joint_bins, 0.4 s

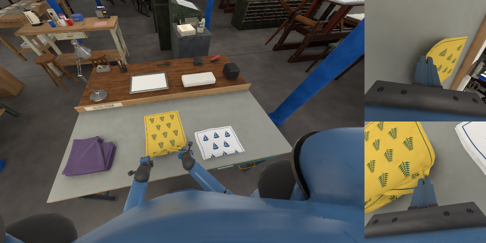R joints -32 -17 99 -29 -48 -121, 436 -89 900, 68 0 -73, -18 -97 -17, 2. L joints -15 -24 105 -16 -41 -67, 417 169 905, 68 1 -73, 73 0 68, 3. Torso joints 836. Base. Head -11 55. Camera 101 -14 1751, 56 -11 -82, -20 -98 0

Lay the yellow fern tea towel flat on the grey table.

117 125 106 109 143 159 0 122 123 105 113 151 151 16 128 128 128 128 128 128
